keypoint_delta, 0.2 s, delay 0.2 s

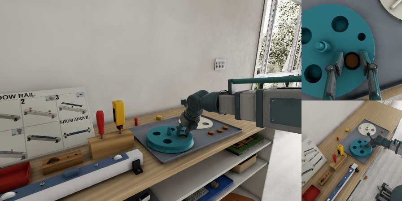R 152 342 701, -14 83 54, 97 0 25, 37. Base. Camera 397, 0 25 97, 100 1 0

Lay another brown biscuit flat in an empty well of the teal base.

R502497501492500498509500502 B500500500
